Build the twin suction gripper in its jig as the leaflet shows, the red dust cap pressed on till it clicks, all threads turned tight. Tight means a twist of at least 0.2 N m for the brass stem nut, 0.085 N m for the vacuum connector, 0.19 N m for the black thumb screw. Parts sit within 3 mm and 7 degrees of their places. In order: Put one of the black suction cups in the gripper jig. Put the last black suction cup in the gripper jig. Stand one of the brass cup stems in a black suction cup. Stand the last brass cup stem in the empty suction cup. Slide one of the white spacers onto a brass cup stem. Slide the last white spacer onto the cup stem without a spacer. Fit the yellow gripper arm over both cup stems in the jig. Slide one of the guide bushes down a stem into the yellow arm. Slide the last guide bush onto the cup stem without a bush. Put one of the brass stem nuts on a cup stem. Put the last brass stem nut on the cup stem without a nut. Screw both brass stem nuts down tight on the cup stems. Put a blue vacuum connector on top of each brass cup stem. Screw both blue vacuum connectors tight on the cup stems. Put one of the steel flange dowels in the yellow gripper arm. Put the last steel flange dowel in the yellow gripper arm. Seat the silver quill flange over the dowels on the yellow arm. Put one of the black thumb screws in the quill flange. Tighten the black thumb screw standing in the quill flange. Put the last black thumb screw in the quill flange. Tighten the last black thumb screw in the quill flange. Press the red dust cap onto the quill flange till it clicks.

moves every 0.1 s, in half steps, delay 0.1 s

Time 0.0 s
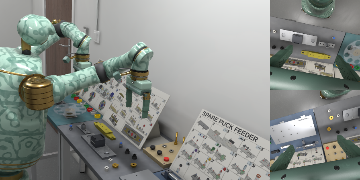C517 R509609536499600500451499587110e471585590 L444614622501600500450501587110e406554684

hold
R498494500 L498494500e495488497
R498482500e495484497 L498482500e488468491
R496468499e491468494 L497468497e481450485
R495456497500500498500e489458493 L497456497500500498500e479440484
R497448497e488448491 L496448499e477436484
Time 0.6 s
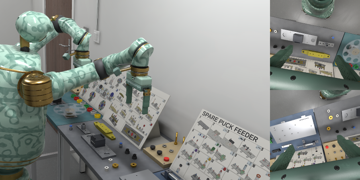C517 R509604536499600500451499587110e470581589 L444609622501600500450501587110e404548682

R498446500e488446491 L498446500e479438484
R500454500e490456491 L498454500e485448486
R500458500e492460492 L500458500e488454489
R500458500e492460492 L500460500e490456491
R500456500e492458492 L500456500e490454489
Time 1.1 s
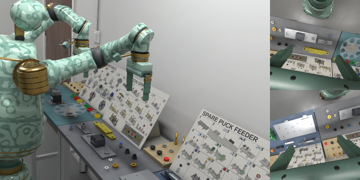C517 R509591536500600500451500587110e467569587 L444596622501600500450501587110e399532678

R498458500e494460492 L498458500e490454491
R500458500e494458492 L500458500e490454491
R500460500e493460494 L500460500e492456492
R500462500e493462494 L500460500e494458492
R500466500e495466495 L500466500e496460493
